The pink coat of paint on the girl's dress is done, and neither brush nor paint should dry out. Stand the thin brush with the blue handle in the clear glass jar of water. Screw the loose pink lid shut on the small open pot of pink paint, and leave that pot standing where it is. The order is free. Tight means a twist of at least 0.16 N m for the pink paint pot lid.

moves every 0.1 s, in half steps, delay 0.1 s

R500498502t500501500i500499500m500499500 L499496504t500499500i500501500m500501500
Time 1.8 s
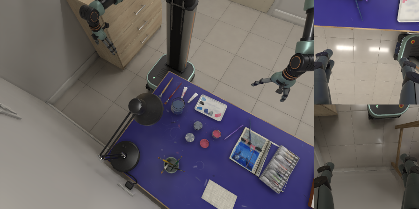C567 R409699439500600500583500444126t500425646i512574647m488574647e453642505 L635691348500600500417500556126t500575645i512426647m488426647e626582409

R500498502500528500500t500509500i500491500m500491500 L489490496t500491500i500509500m500509500
R500498502500570500500t500512500i500488500m500488500 L471480482498502500500t500488500i500512500m500512500
R500500502500598500500t500511499i500489499m500489499 L450468464498504502500t500489500i500511500m500511500
R500500502500608500500t500508499i500490499m500490499 L430456451498506502500t500492500i500511500m500511500
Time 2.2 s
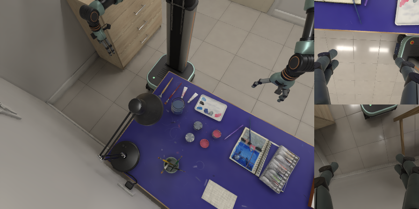C567 R409699439500600500561501420111t500435646i512563647m488563647e453642505 L631689345500600500417500556111t500565646i512436647m488436647e626581408

R500500502498608500500t500506500i500489500m500489500 L421452445497508504500t500494500i500511500m500511500
R500498502498612500500t500506500i500488500m500488500 L417450442495508503500t500494500i500511500m500511500
R499498504500610500500t500506500i500488500m500488500 L419450442495506503500t500494500i500511500m500511500
R499498504500610500500t500507500i500488500m500488500 L419450442498506502500t500493500i500511500m500511500
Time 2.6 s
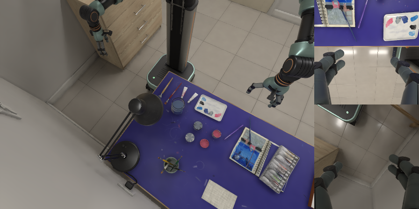C567 R409699439500600500486500401089t500444646i512550647m488550647e454642505 L614680333498600497421500561090t500556646i512449647m488449647e623584406

R500498502500608500500t500508500i500488500m500488500 L421452445498506502500t500492500i500511500m500511500
R500500502500610500500t500509500i500488500m500488500 L417450442496506501500t500492500i500505500m500505500
R500500502500610500500t500509500i500488500m500488500 L419450442496506501500t500491500i500504500m500504500
R499498504500608500500t500509500i500488500m500488500 L421452443497508504500t500491500
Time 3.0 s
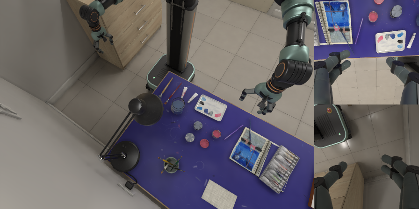C567 R409699439500600500420500441065t500453646i512535647m488535647e454642505 L597670320496600496423500564071t500547646i512460647m488460647e615596401

R498484500496580501500t500509500i500489500m500489500 L421452443497508504500t500499499i500504499m500504499
R495462495489538506500t500512500i500495500m500495500 L419450442496506501500t500488498i500513498m500513498
R490434488479510512500t500512500i500496500m500496500 L417448442496506501500t500496500i500503500m500503500
R486410485475502516500t500512500 L419450444496506501500t500499500i500497500m500497500
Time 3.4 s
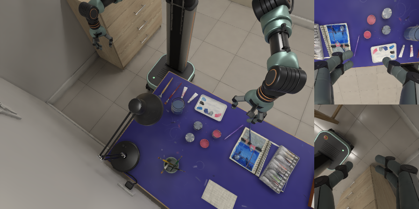C567 R408694437497600495402496483041t500466646i512525647m488524647e454642506 L580660307494600494427499568053t500537645i512468646m488468646e598604391

R485398481472500517500t500504499i500495499m500495499 L421450445496508501500
R485394481472500519500t500513496i500488497m500488497 L419450444496508501500i500496500m500496500
R484396479472500519500t500505499i500497499m500497499 L428456450496506501500
R484398479472500519500t500513497i500493498m500493498 L444464461498504502500
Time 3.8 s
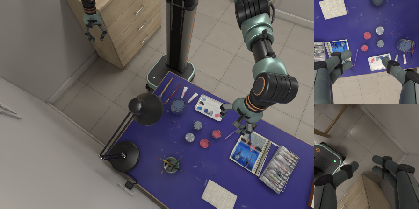C567 R405672433483596476403479486021t500478644i512517645m488517645e457643509 L563650295492599493430500572059t500539645i512463646m488463646e578601380

R484394479470498519500t500497502i500507502m500507502 L464474477
R485396481470498519500t500495502 L485488493
R485398481470500519500 L498496502498500500500
R485396481470500519500
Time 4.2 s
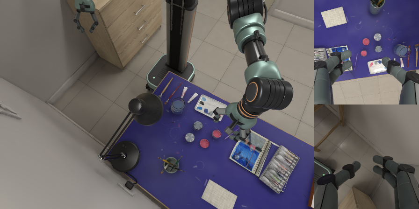C567 R401651427471585457407464491026t500478645i512521646m488521646e456642509 L557647291491599492431500573060t500539645i512463646m488463646e568595375

R485408481474500518500i500501500m500501500
R486426485481500515500 L499498504
R491454492488500508500
R496480497493500503500
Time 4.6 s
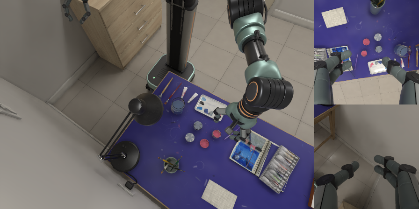C567 R398633423461573444412452498029t500477645i512523647m488523647e455642506 L557647291491599492431500573060t500539645i512463646m488463646e568595375

hold
hold
hold
hold
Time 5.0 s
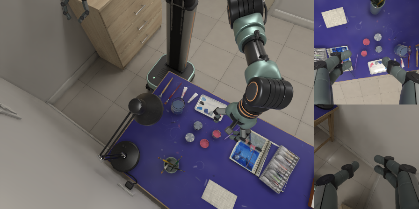C567 R398631422461572442412452499029t500477645i512523647m488523647e454642506 L557647291491599492431500573060t500539645i512463646m488463646e569595375

hold
R499498506 L499494506
L499494508
hold
hold
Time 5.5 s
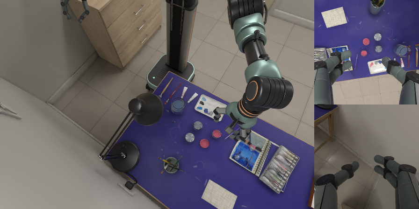C567 R398631423461572442412452499029t500477645i512523647m488523647e454642506 L557646291491599492431500573060t500539645i512463646m488463646e569596375

R497500504
hold
R499504504 L499502504
R499510504e503512496 L499508504e496510499
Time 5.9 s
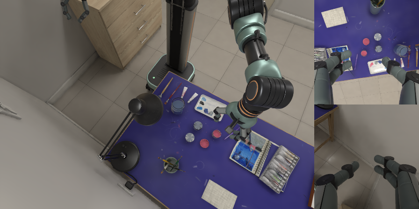C567 R398632423461572442412452499029t500477645i512523647m488523647e453642507 L557646291491599492431500573060t500539645i512463646m488463646e569596375

R499520504e501522494 L499518504e496520497
R500528502e497532493 L499526504e496530497
R500534502e499538496 L499534504e498536500
R500542502e500542498 L499542504e498542500
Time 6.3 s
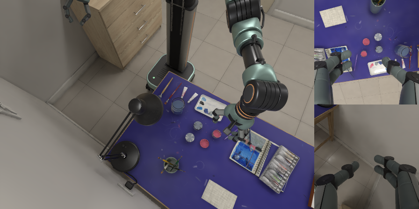C567 R398637423461572442412452499029t500477645i512523647m488523647e454646507 L557651291491599492431500573060t500539645i512463646m488463646e569600375

R499550504e504544503 L499548504e496542499
R499550504e503544505 L499548504e496542499
R499546504e502542502 L499544504e496542499
R499544504e500542498 L499542504e496540499
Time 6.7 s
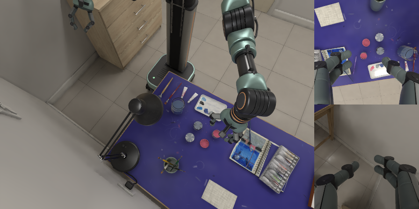C567 R398647423461572442412452499029t500477645i512523647m488523647e454655507 L557662291491599492431500573060t500539645i512463646m488463646e569609375

R499542504e500542498 L499540504e496540499
R499540504e499542496 L499536504e498540500
R500540502e499542496 L499538504e498540500
R500536502e499540496 L499536504e498540498
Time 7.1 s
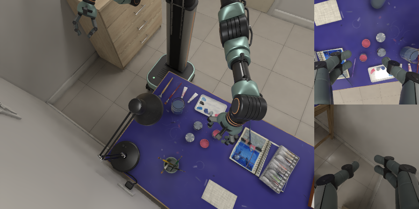C567 R398656423461572443412452499029t500477645i512523647m488523647e455664508 L557671291491599492431500573060t500539645i512463646m488463646e569618375

R499540504e498542498 L499540504e498540500
R499540504e498542498 L499538504e498540498
R499542504e500542498 L499540504e498540500
R500540502e498542498 L499538504e498540498
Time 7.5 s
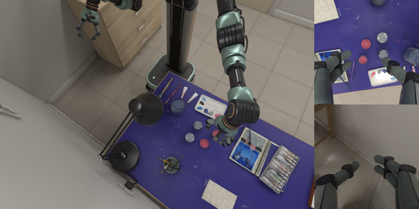C567 R398665423461572442412452499029t500477645i512523647m488523647e454673508 L557680291491599492431500573060t500539645i512463646m488463646e569627375

R500540502e499542496 L499538504e498540498
R499540504e498542498 L500538502e498540498
R499540504e498542498 L500538502e498540498
R499542504e500542498 L499540504e498542500
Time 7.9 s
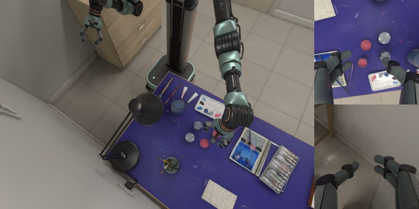C567 R398674423461572442412452499029t500477645i512523647m488523647e454682508 L557689291491599492431500573060t500539645i512463646m488463646e569636375

R500540502e499542496 L499538504e498542500
R500540502e499542496 L499538504e498540500
R500540502e498542498 L500538502e498540500
R499542504e498542498 L501538504e498540500
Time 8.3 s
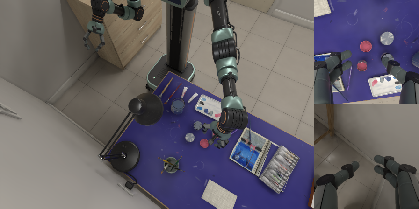C567 R398683423461572442412452499029t500477645i512523647m488523647e454691507 L557698291491599492431500573060t500539645i512463646m488463646e569645375

R499542504e500542500 L499540504e498542500
R499540504e498542498 L499538504e498540500
R500540502e498542498 L499540504e496540499
R500542502e500542498 L500540502e498540500
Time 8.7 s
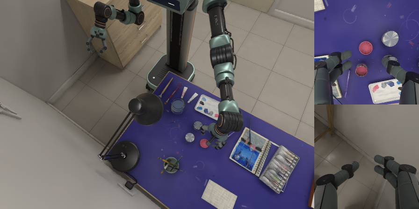C567 R398692423461572442412452499029t500477645i512523647m488523647e454700508 L557707291491599492431500573060t500539645i512463646m488463646e569654375

R500542502e500542498 L500540502e498540500
R499540504e498542498 L499538504e498540500
R499532504e495540493 L499530504e498538498
R500526502e494540489 L499524504e498538498
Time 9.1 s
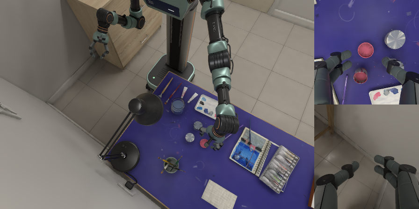C567 R398701423461572443412452499029t500477645i512523647m488523647e454709508 L557716291491599492431500573060t500539645i512463646m488463646e569663375

R500518502e496528491 L500516502e498526498
R500510502e497514495 L500508502e498512498
hold
hold
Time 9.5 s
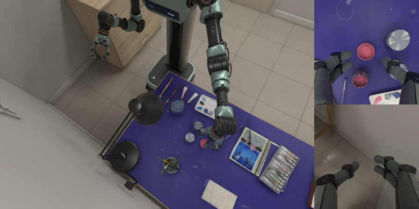C567 R398704423461572442412452499029t500477645i512523647m488523647e454715506 L557719291491599492431500573060t500539645i512463646m488463646e569669375

hold
hold
L500514502
L500528502
L498540502
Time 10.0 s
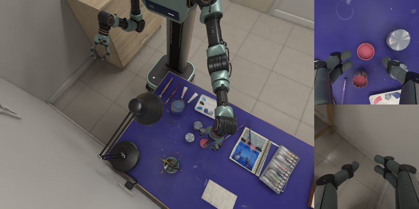C567 R398704423461572442412452499029t500477645i512523647m488523647e454715506 L557720291491599492431500573060t500539645i512462646m488462646e569669375

L498546502
L498542502
L500532502
L500522502
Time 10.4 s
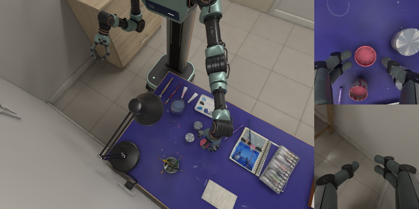C567 R398704423461572442412452499029t500477645i512523647m488523647e454715506 L557730291491599492431500573060t500539645i512462646m488462646e567669375

L499516504
hold
hold
hold
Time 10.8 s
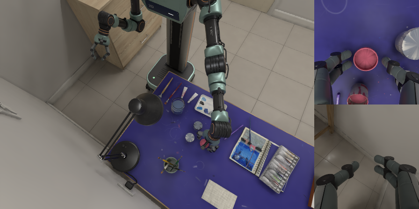C567 R398704423461572442412452499029t500477645i512523647m488523647e454715506 L557733291492599492431500573060t500539645i512462646m488462646e566670375

Lt500492500i500508500m500508500
Lt500488500i500512500m500512500
Lt500488500
Lt500498500i500501500m500502500
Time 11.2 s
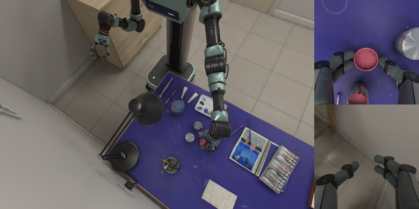C567 R398704423461572442412452499029t500477645i512523647m488523647e454715506 L557733291492599492431501573045t500531645i512470646m488468646e566670375

Lt500495498i500504499m500502500
Lt500490497i500508498m500506499
L499490504t500488497i500510498m500508499
L499472504t500488497i500512498m500510499
